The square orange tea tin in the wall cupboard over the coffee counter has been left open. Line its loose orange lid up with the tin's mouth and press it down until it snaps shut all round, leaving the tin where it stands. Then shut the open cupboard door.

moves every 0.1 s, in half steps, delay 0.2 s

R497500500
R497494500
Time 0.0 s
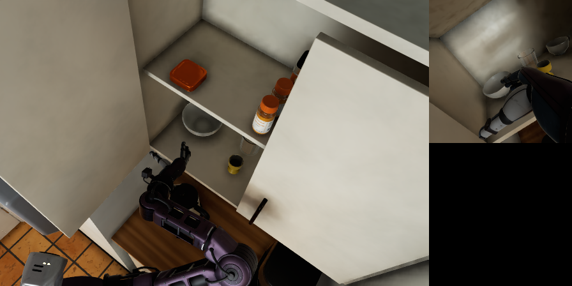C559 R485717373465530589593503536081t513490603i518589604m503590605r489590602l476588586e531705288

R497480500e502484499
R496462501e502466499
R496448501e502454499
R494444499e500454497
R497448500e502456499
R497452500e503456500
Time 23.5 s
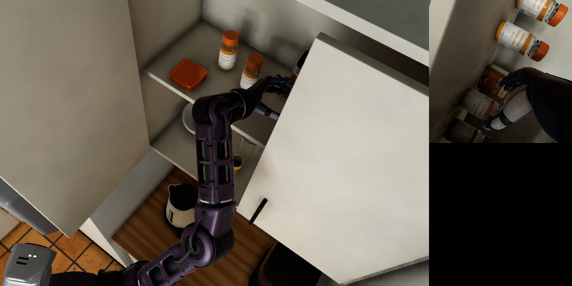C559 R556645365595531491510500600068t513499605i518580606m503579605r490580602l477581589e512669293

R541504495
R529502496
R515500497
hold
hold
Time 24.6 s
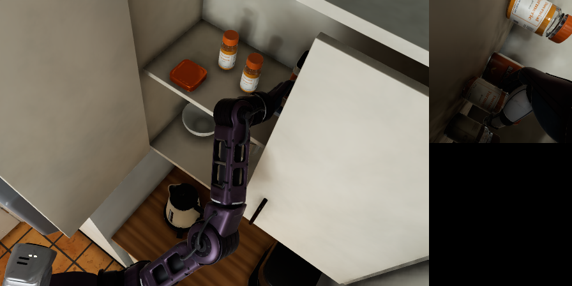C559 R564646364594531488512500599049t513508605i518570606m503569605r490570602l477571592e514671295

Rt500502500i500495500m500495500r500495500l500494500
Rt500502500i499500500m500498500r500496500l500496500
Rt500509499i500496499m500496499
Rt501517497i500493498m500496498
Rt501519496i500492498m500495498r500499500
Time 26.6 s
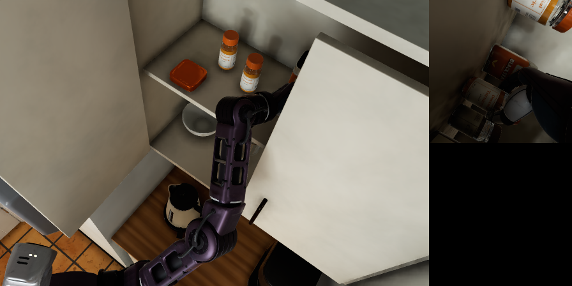C559 R568645360593531479522500598036t513513605i518562605m504561606r489556602l477559592e513671296

R501504492t499515498i499493499m500495499
R496500498500502500500t500505500i500497500m500498500r500499500
Rt500499500i500501500m500501500r500501500l500501500
Rt500497500i501503500m500503500r500503500l500504500
Rt500495500i500505500m500505500r500505500l500505500
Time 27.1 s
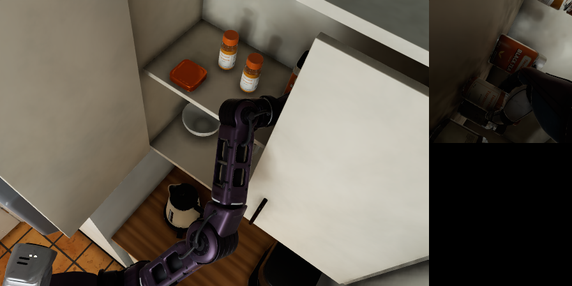C559 R569646357591531474528500596039t513511605i518563606m503562606r489557602l477560592e513671295

Rt500485499i500517499m500517499r500518500l500516499
Rt500489499i500515499l500516499
Ri500509499r500513500l501511498
Rt499499500i500502500r500508499
R497500500l500503499
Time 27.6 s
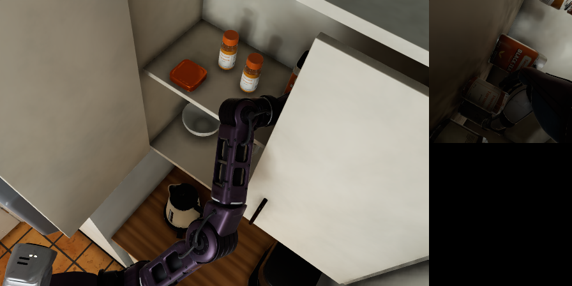C559 R569646357591531473528500596068t513499604i518579605m503579605r489575603l477578591e513671295

hold
hold
hold
R477496502500496500500
R458494506502494499500
R438490514503490500500
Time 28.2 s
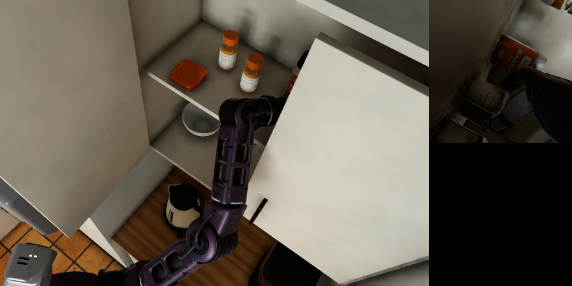C559 R569646357591531474528500596068t512499604i518579605m503580605r489580602l477581590e513671295

R430488517507488502500i500501500m500501500r500501500l500501500
R429486522516484508500
R435486523527480513500t500499500i500502500m500502500r500502500l500501499
R437488522531480519500
R437492516532482523500t500498500i500502500m500502500r500502500l500503499
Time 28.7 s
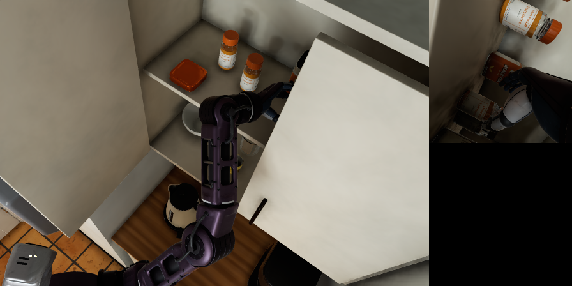C559 R555644362592535485518494598069t512499604i518580605m503580605r489581602l477580590e511669293

R435496513531486529500
R431498511530488530500t500498500i500501500m500502500r500502500l499504498
R428500511530488530500
R428502513530488530500t500498500i499502500m500502500r500502500l499503499
R427502516528488531500
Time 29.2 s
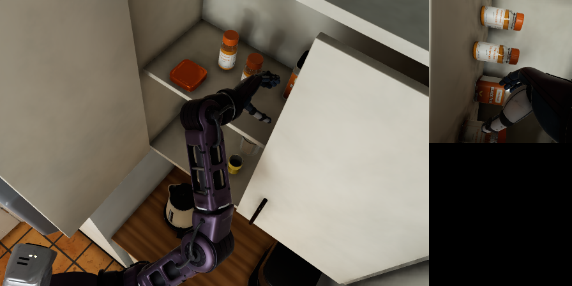C559 R538644366582557511509469595075t512496604i518583605m503583605r489584602l477581589e510668290

R424502519527490533500t500498500i500502500m500502500r500502500l500503498
R421502524527490533500
R419504528528492534500t501498500i500501500m500502500r501502500l500502499
R417506532526494535500i500501500
R417510532526494535500t500498499i500502499m500502500r500502500l500502499
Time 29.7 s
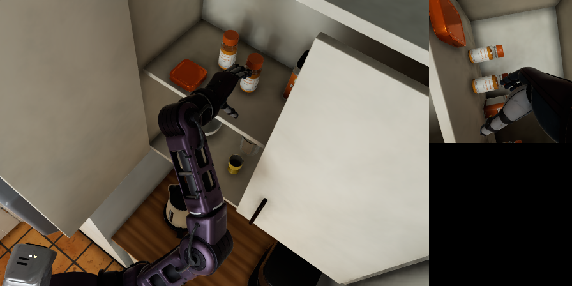C559 R520645372563571532513451586081t512493604i518586605m503586605r489586602l477585587e509667290

R416514535526496535500t500499500i500501500
R419518535526498535500t500498499i500502499m500502500r500502500
R418524541526498535500
R419532545525498534500m500502500r500502500l500501500
R434542542520500527500t500499500i500501500r500501500
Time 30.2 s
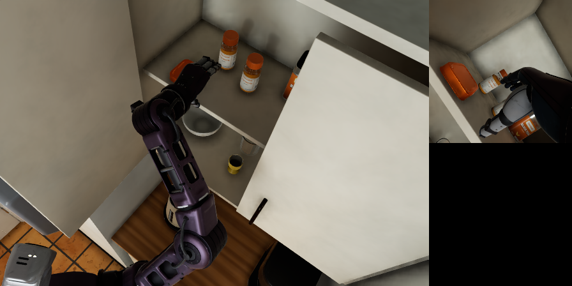C559 R502648380542577547525440576081t513491603i518588604m503588605r489589602l477587586e506666294

R451550531514500519500
R475546516510500510500
R489538506
R499522498
R498508497
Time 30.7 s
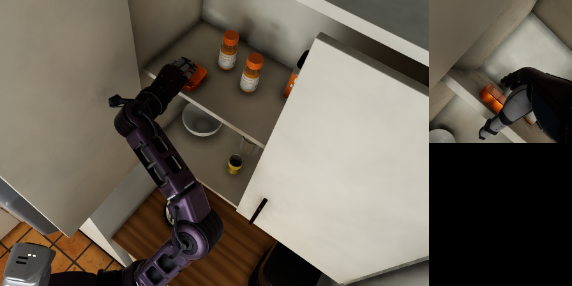C559 R490658388529576558536435567081t513490603i518589604m503590605r490590602l477587586e507667297

hold
hold
hold
R499502498
R499506498
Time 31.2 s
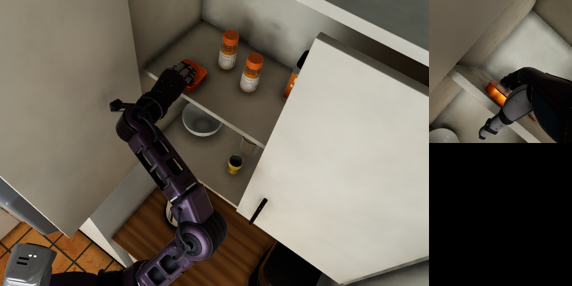C559 R489660388528576558536435567081t513490603i518589604m503590605r490590602l477587586e507667296

R499508498
R497506500
R496506498
R496506498
R496508498
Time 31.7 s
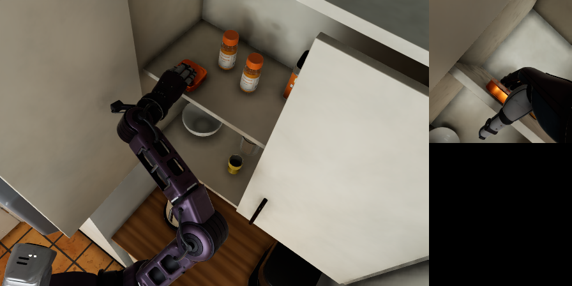C559 R490662388528576558536435567081t513490603i518589604m503590605r490590602l477587586e508668296

R497508500
R497510500
R499510498
R497498500m500498501
hold
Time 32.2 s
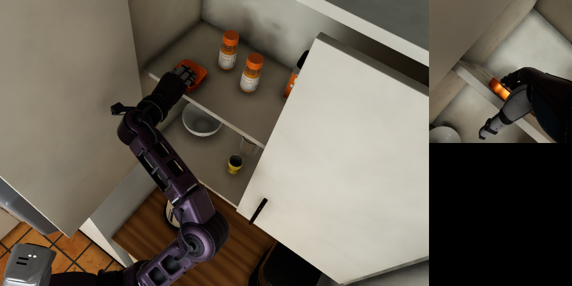C559 R490663388529576559536435567081t513490603i518591604m503592605r490590602l477587586e509668296

Ri500497501m500496501
Ri500499501
hold
hold
R519500481500492500500m500497501
R542500459500486500500
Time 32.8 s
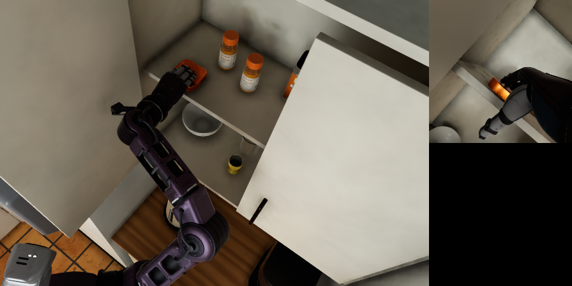C559 R490663388528576558536435567081t513490603i518589604m503590605r490590602l477587586e509668296

R564500442500480500500
R571502435500478500500e574552443
R571502435498478501500e570558443
R565500437498478501500i499501500
R563502441498478501500m499498500
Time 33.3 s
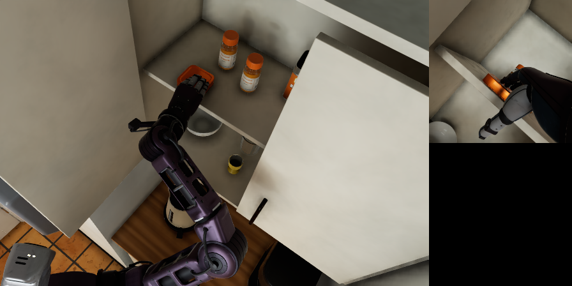C559 R502663377520575562526434571081t513490603i518588604m504590606r490590602l477587586e525679285

R562502446500478500500e549568466
R559502452499482498500e536556471
R552500456497484500500e525542474
R538500464497488500500i501499500e517530480
R527500475498490501500
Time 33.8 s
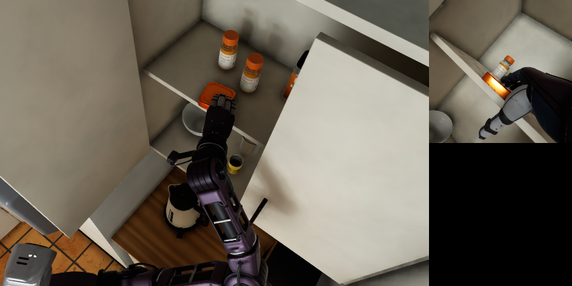C559 R517663364509575565513434574081t513490603i517590604m503590605r490590602l477587586e536694278

R513500488m500496500
hold
hold
Ri500499501
hold
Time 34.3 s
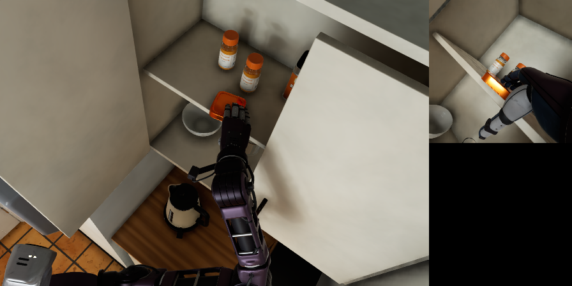C559 R522663360505576565509435575081t513490603i518589604m503590605r490590602l477587586e538697276

R497496500m500497501
R496488501
R497480502504506505500
R495478504510514513500m500500501
R492480503515522521500i500501500m500502500
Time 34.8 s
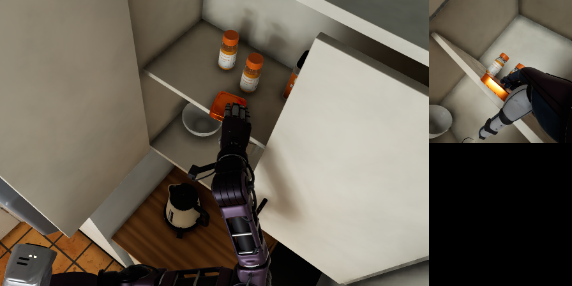C559 R522660360505575566512434574081t513490603i518588605m504587606r490590602l477587586e537695275

R491480502521526525500
R491478502522524526500
R492478503523522525500m500501500
R492478503523522525500
R490478503523522525500
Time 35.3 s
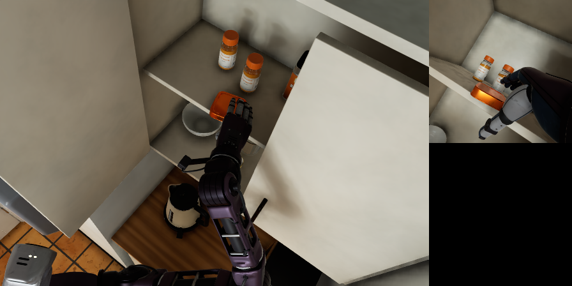C559 R521656360504566575537429560081t513490603i518588605m503589606r490590602l477587586e535693273

R488476501523522525500
R488476501525520524500
R488476501525520524500e488482494
R487478502526518525500e480474487
R488480504526518525500e478470487
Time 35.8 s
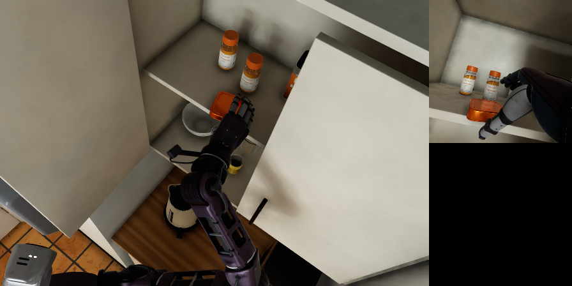C559 R520650361506551586560429537081t513490603i518588605m503589606r490590602l477587586e533689272

R486482505528518524500e477470492
R487486510526518525500e474468495
R488490514526518525500e473466500
R487496517525518527500e472466506
R490502520525518527500e470466510
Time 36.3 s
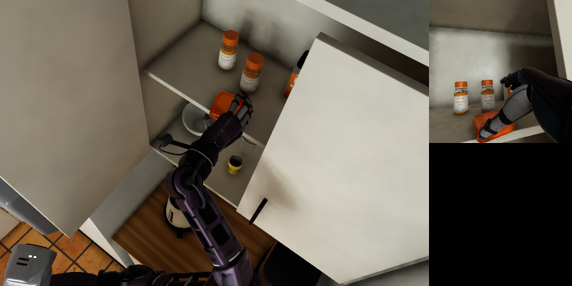C559 R518645363511533594578439512081t513490603i518588605m503589606r490590602l477587586e526681270

R495508521523518528500e470468513
R501514522523520528500
R507518520523522528500
R511522519523522525500e470474520
R511518514519518519500e465472506
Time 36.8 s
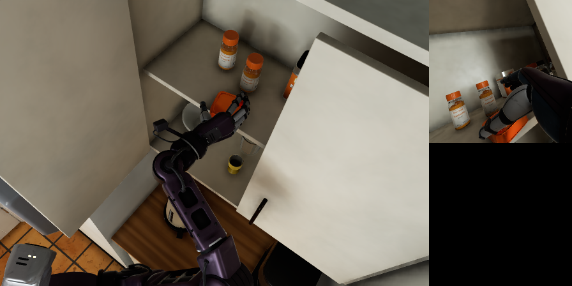C559 R518647367521518596590458488081t513490603i518588605m503589606r490590602l477587586e520674274

R505510506510510510500
hold
hold
hold
hold
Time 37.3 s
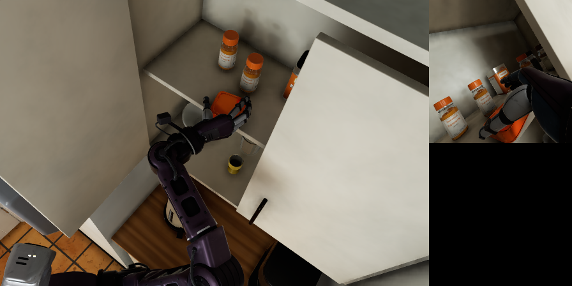C559 R520649369527512595592468478081t513490603i518588605m503589606r490590602l477587586e516670275

R496498501
R495504504
R496512508500498500500
R499522508
R499526506
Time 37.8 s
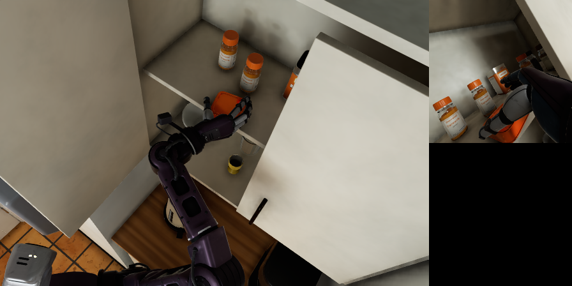C559 R520651370527512596592468478081t513490603i518588605m503589606r490590602l477587586e516670275

R500522503
R496516501e502502496
R496508501e499500496
Re499500496
hold
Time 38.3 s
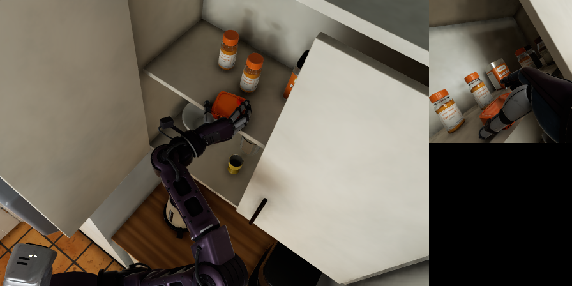C559 R521655370526512596592468478081t513490603i518588605m503589606r490590602l477587586e517671275

Rl499502499
Rt500511501i500488501m500488500r500488500l500490505
Rl500491505
Rt500513501i500489500m500489500r500488500l500493503
Rt499503501i500504500m500503500r500499500l500499500
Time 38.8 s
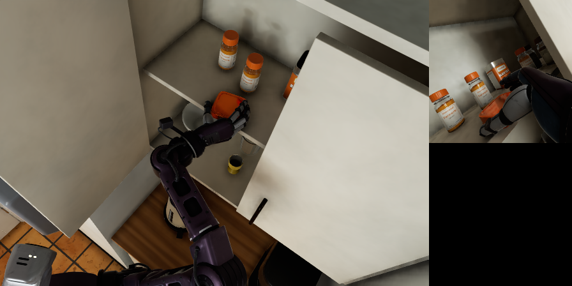C559 R521655370527512596592468478071t514496604i518578606m504580606r490583602l477581589e517671275

Rt498508502i500504501m500504500r500498501l500499501
Rt498513502i499500501m500502500l500498501
Rt498515502l500499501
Ri500496500r500498500l499500500
Rl500499500
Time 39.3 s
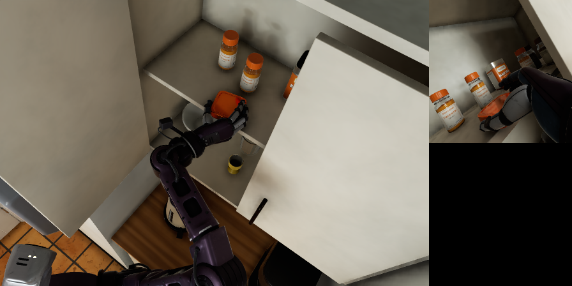C559 R521655370526512596592467479068t516499605i517577607m504580606r490584602l477582589e517671275

hold
hold
R498496501
R498490501
R498480501
R499472498l501498501
